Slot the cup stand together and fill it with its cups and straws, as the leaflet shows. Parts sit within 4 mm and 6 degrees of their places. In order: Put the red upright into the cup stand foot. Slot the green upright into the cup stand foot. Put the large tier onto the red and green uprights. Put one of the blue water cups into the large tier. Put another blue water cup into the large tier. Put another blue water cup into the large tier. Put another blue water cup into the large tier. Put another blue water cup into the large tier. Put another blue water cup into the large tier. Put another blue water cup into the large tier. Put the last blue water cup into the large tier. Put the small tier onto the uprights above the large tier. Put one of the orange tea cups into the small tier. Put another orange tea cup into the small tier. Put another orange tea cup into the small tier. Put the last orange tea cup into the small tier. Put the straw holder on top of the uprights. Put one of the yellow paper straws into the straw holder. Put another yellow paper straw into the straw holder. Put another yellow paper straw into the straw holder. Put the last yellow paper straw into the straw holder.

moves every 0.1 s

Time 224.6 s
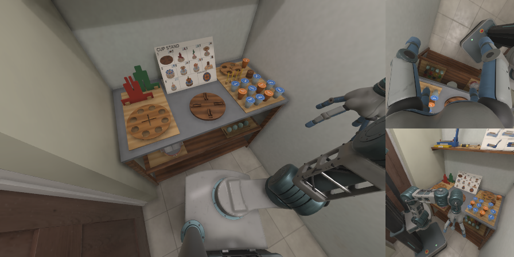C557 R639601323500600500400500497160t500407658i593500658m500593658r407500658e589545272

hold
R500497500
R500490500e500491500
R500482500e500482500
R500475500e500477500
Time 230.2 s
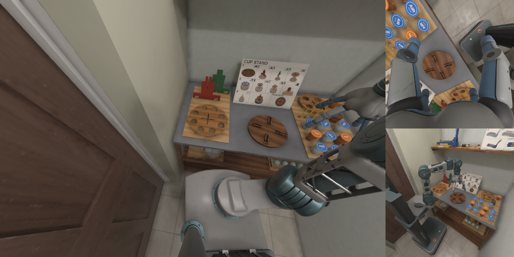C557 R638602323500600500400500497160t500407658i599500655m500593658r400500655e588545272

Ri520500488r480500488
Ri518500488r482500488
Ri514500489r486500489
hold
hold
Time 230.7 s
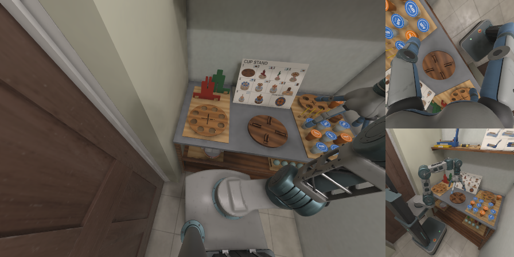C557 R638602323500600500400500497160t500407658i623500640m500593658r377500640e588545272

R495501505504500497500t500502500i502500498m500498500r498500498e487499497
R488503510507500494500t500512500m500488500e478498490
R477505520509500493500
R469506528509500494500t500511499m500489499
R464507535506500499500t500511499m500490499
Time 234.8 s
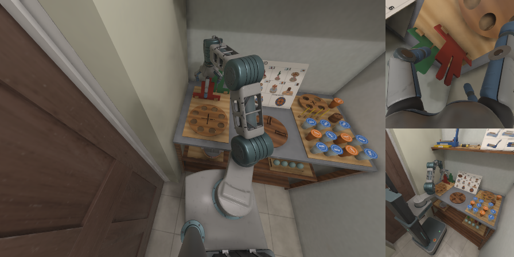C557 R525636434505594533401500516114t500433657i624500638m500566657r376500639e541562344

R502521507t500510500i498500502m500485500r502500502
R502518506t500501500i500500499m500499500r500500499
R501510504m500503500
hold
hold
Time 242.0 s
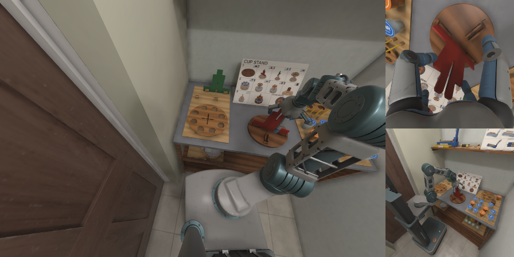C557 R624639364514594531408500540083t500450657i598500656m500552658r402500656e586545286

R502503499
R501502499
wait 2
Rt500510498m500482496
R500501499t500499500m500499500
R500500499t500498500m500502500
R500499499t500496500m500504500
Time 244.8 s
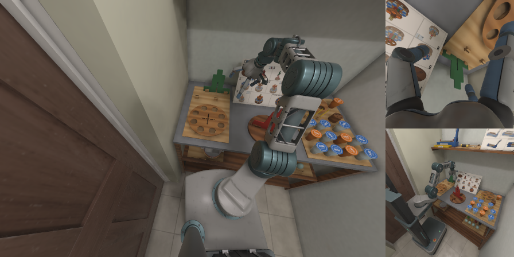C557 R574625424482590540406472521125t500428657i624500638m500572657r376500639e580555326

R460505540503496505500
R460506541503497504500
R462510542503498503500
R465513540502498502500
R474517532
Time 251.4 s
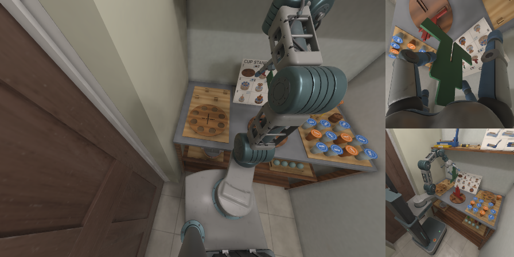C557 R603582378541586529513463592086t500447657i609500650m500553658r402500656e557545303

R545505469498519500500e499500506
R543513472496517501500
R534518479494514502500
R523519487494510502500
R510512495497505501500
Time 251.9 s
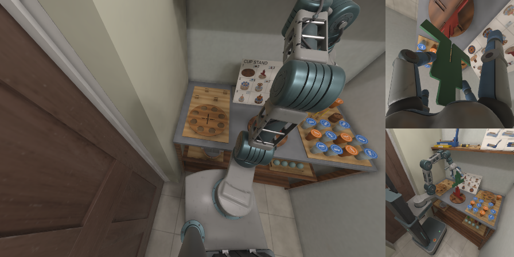C557 R622588365545589510538471588086t500447657i609500650m500553658r402500656e560545307

R503505498499502500500
hold
hold
hold
hold
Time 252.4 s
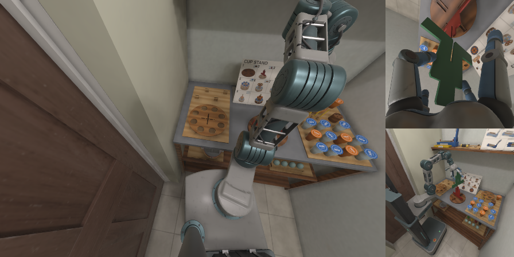C557 R623589364545589509540471587086t500447657i609500650m500553658r402500656e560545307

R500504501498500502500
R500509502496499503500
R501510503496499503500
R500507501497500502500
R500506500
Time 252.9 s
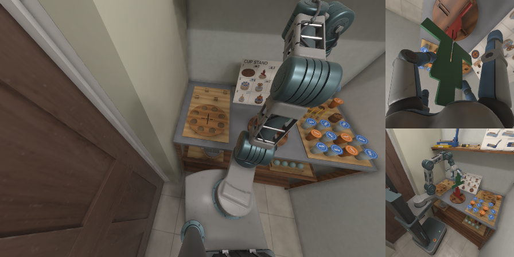C557 R623593365541591504540477589086t500447657i609500650m500553658r402500656e562545312

R499506501
R500506500
R500506499
R500504500
hold
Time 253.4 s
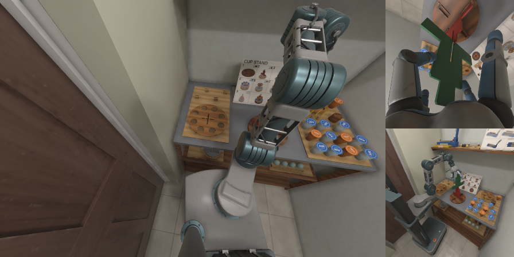C557 R623596365541591504540478589086t500447657i609500650m500553658r402500656e562545309

hold
hold
hold
R500513500
R501526500
R501535499
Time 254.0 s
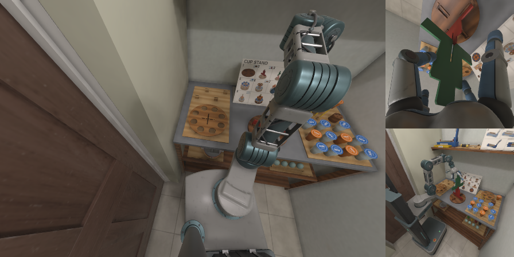C557 R623601365542591504540478589086t500447657i609500650m500553658r402500656e563545306

R500536499
R498533500
R499528500
R499520500
R499513499
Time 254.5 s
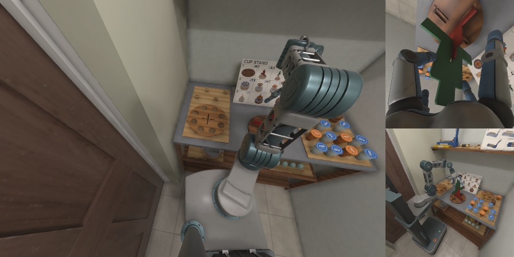C557 R623617365541591504540478589086t500447657i609500650m500553658r402500656e564545303

R500511499
R500514500
R501522500
R500531500
R500535499
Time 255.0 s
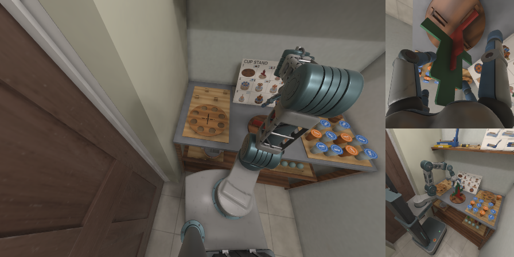C557 R623627365541591504540478589086t500447657i609500650m500553658r402500656e566545304

R500535499
R500527499
R499519500
R499513500
R500510500
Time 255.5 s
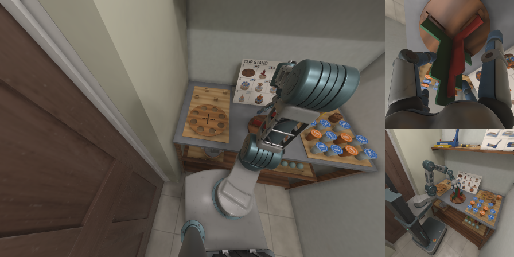C557 R623640365541591504540478589086t500447657i609500650m500553658r402500656e568545308

R500509500
R500508500
hold
hold
R500501500
hold
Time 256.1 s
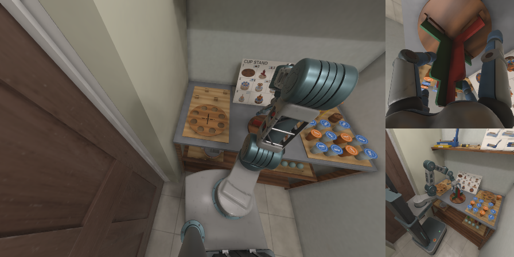C557 R623643365541591504540478589086t500447657i609500650m500553658r402500656e568546310

hold
Rt500512499m500479496r501500500
Rt500500503i496500502m500494502r502500501
Rt500480505i490500505m500511504r503500501
Rt500467502i487500506m500530502r504500502
Rt500465498i489500505m500535499
R500500500r502500501
Rt500490497m500517496
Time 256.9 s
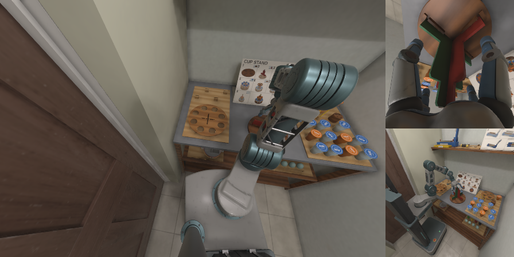C557 R623644365541591504540478589156t500410659i595500657m500585660r406500658e568546310

hold
hold
R493487497t500512500i487500500m500489500r512500500
R484474494500499500500t500512500m500488500
R471466488499495502500t500511499m500489499r511500499
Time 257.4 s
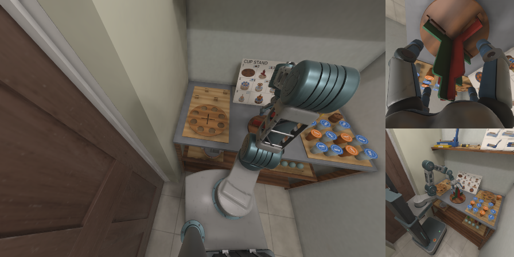C557 R620639363541591505540478589149t500416658i585500658m500584658r415500658e565545305

R463467484497491503500t500510499i490500499m500490499r510500499e485499459
R455474483496487504500t500511500i489500500m500489500r511500500
R450483483496486505500t500512500i489500500m500488500r512500500
R446492486496485506500t500512500i489500500m500488500r512500500
R444499489495484506500t500512500i489500500m500488500r512500500
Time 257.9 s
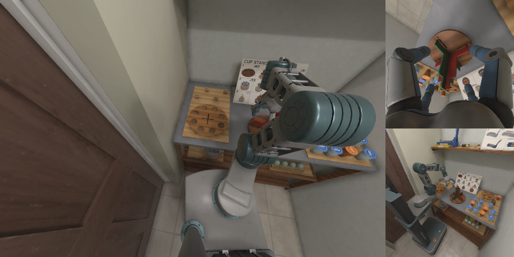C557 R597627355534594509520484597116t500433657i570500658m500568658r431500658e559547285

R445504492495483506500t500512500i489500500m500488500r512500500
R446508496495483506500t500512500i489500500m500488500r512500500
R448511498494482507500t500512500i489500500m500488500r512500500
R449513499494482507500t500510500i488500500m500488500r512500500
R450514500495482507500t500505500i488500500m500495500r505500500
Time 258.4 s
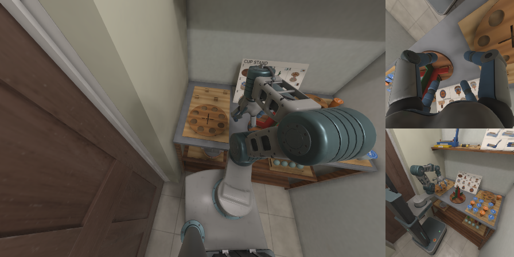C557 R569631353521597508491493599080t500452658i554500658m500551658r448500658e558549279

R450516501495482507500t500503500i495500500m500495500r505500500
R449519502495482507500t500501500m500499500r502500500
R448522502495482507500t500505499i494500499m500492499r508500499
R448525502496483507500t500501500i497500500m500498500r503500500
R449527502496484507500i498500500
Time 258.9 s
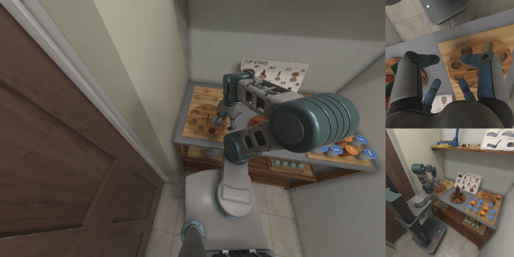C557 R543641353509599505461499592069t500456657i545500657m500544657r455500657e554547287

R451529501496485506500
R454531499497487505500t500499500e488493537
R465529498498490504500e493495535
R477524497498493504500e495498527
R488514498499496503500
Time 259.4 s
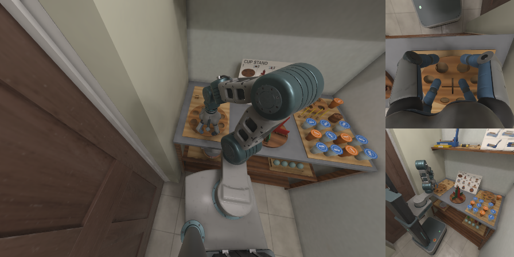C557 R522656353502600500443501582071t500455657i545500658m500545658r455500658e548545303

hold
hold
hold
hold
R501511501
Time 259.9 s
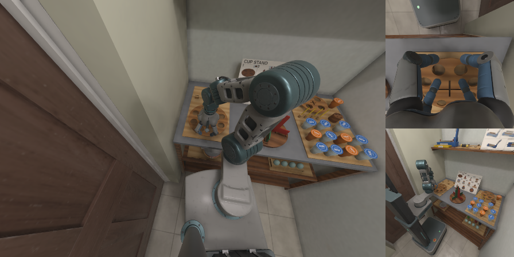C557 R521657352500600500442500581071t500455657i545500658m500545658r455500658e548545304

R501522502e495501523
R500527503e495503528
R500525502500500501500e494504525
R500521500e494505520
R500517500e496505515
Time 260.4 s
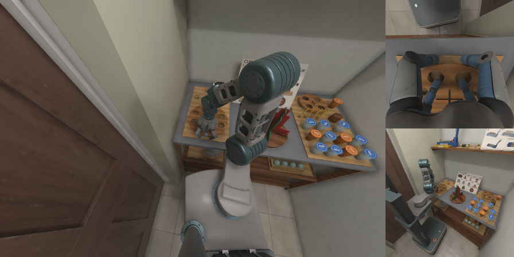C557 R521669353500600500442500581071t500455657i545500658m500545658r455500658e544546316

R500510500e498504509
Re500502503
hold
hold
R501500500t500506500i494500500m500494500r506500500
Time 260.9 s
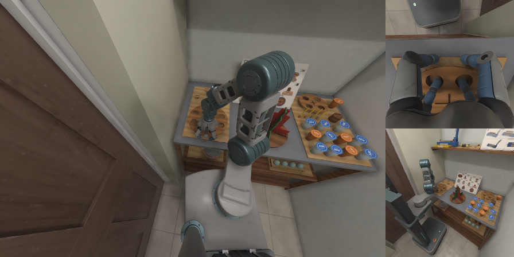C557 R521672353500600500442500581071t500455657i545500658m500545658r455500658e544547319

Rt500512500i488500500m500488500r512500500
Rt500512500i488500500m500488500r512500500
Rt500512500i487500500m500487500r513500500
Rt500512500i487500500m500487500r513500500
Rt500512500i487500500m500494500r503500500
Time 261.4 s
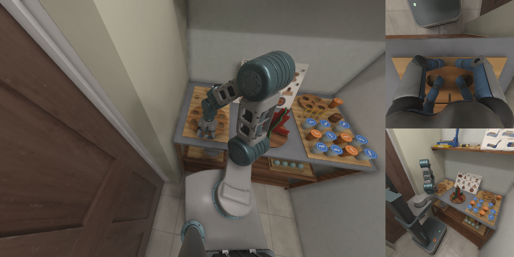C557 R521672353500600500442500581042t500471658i529500659m500532659r468500659e544547319

Rt500504498i494500497m500491496r509500496
Rt500511493i481500489m500476488r523500488
Rt500517489i472500483m500465481r536500481
Rr534500482
Rm499466481r535501481
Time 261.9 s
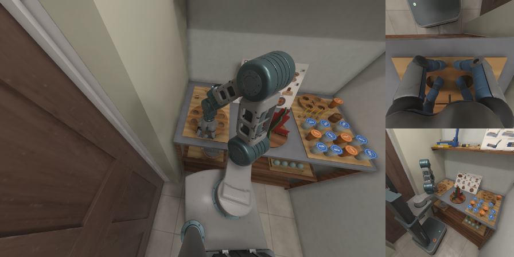C557 R521672353500600501442499581037t500475655i525500656m500531658r468500658e544547319

Rt500517491i472501483m499462478r538501478
Ri471501483m499462478r538501479e504502501
Ri471501483m499463479r537501479
Ri472501484m498463479r537501479
Rt500516492i472502484m498463479r537502479
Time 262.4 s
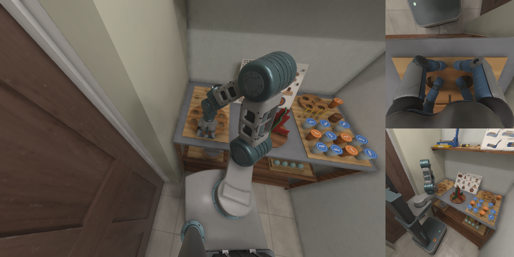C557 R522672353500600501442499581037t500476655i524500656m500532658r468500658e545547318

R499499500i472502484m498463479r538502479e504502500
R500494500501500500500i473502485m498463479r538502479e509500494
R501487500502500499500i473502485m497463479r538502479e512498488
R500481499504500499500i473503485m497463479r538502479e515496482
R499479499505500499500t499515493i474503485m497462478r538503478e517496480
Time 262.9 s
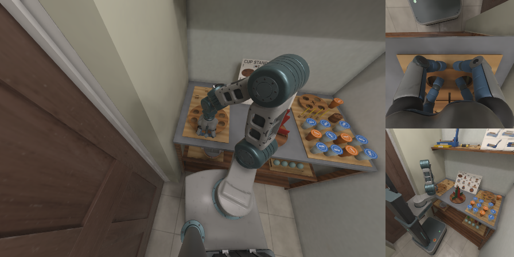C557 R522666353501600505442497581036t500477654i523500655m500532658r468500658e550547314

R501481499504500500500t499514494i475503486m497462478r538503478
R505484499503500500500t499513494i476503486m496462478r539503478
R514484498t499513495i476504487m496462478r539503478
R525481495t499513495i476504487m496462478r539504478e528499478
R536476492t499512495i477504488m496461478r539504478e537499470
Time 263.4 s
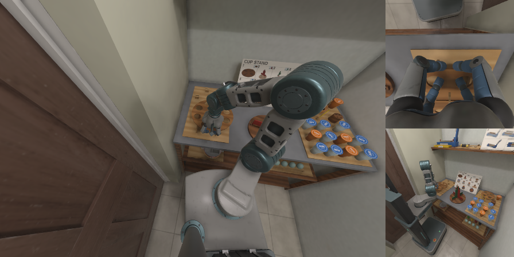C557 R529657352501600508442494581036t500477654i523500655m500532658r467500658e560545304

R543471490t499512494i477504487m495461477r539504477
R544467490t499512495i477504488m495461477r539504477
R543467491t499512495i478504488m495461477r539504477
R544467491t499512495i478505488m495461477r539504477
R544467491t499512495i478505489m495461477r539505477
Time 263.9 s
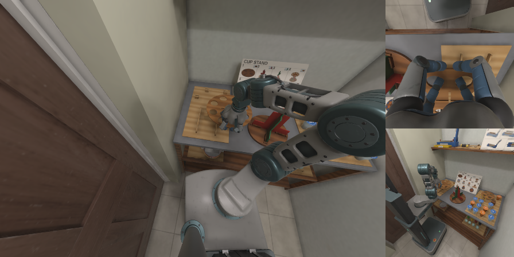C557 R552640347500600508442493581036t500477654i523500655m500532658r467500658e577545283

R544467491501503499500t499511495i479505489m495461477r540505477
R545468491502507499500t499511495i479505489m494461476r540505476
R547470491503510500500t499511495i479505489m494461476r540505476
R548472490504511500500t499511496i480506490m494461477r540505477
R549475490504511500500t499510496i480506490m494461476r540505476
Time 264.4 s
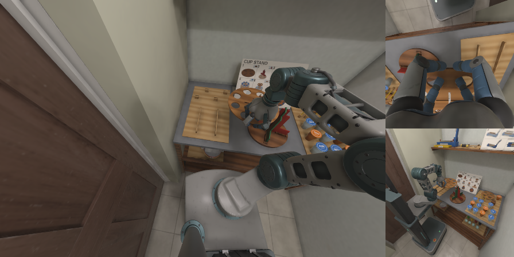C557 R576624342501599512454489588036t500477655i523500655m500532658r468500658e581547264

R550478490504511500500t499510496i480506490m494461476r540505476
R552484491503509500500t499510496i480506490m494461476r540505476
R553490491502507500500t499510496i481506490m493461476r540506476e496496494
R553498490t499510496i481506491m493461476r540506476
R550504490t499510496i481507491m493461476r540506476
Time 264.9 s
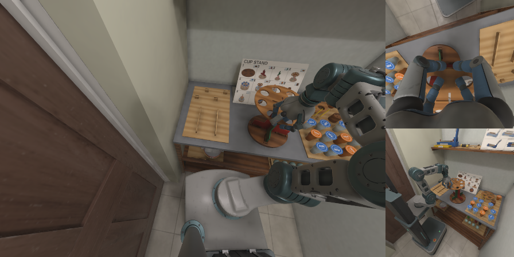C557 R603619337501599515465486593036t500476655i523500655m500532658r468500658e579546259

R539510494t499510496i482507491m493461476r540506476
R525512497t499509496i482507491m493461476r540506475
R512508498t499509497i482507492m493461476r540506476
Rt499509497i482507492m493461476r540506476
Rt499509497i483507492m492460476r540506476
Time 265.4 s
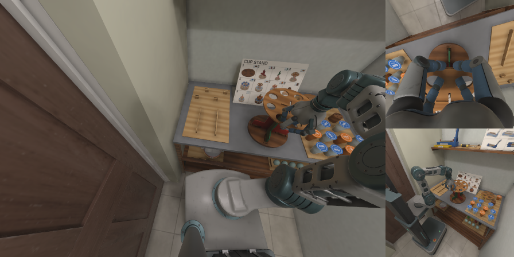C557 R613623335502599515465486592037t500476655i524500656m500532658r468500658e580545262

R499499501501500499500t499509496i483508491m492461475r540507475
Rt499509496i483508492m492461475r540507475
Rt499509496i483508492m492460475r540507475
Rt499509497i484508493m492460476r540507475
Rt499508497i484508493m492460476r540507475
Rt499508497i484508493m492460476r540507475
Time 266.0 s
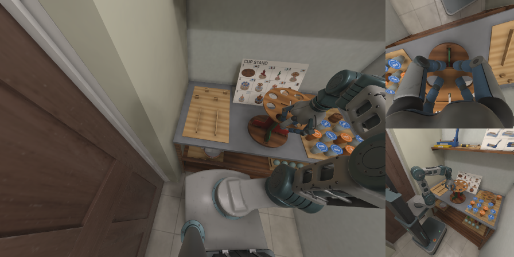C557 R612623336502599516464486592037t500476655i524500656m500532658r468500658e580545262

R500502500t499509497i484509493m492461476r540507475
R500506500501500499500t499509497i484509493m492461476r540507475
R500508499t499508497i484509493m492461476r540507475
R499508499501501499500t499508497i484509493m492461476r540508475
R499508500t499508497i484509493m492461476r540508475
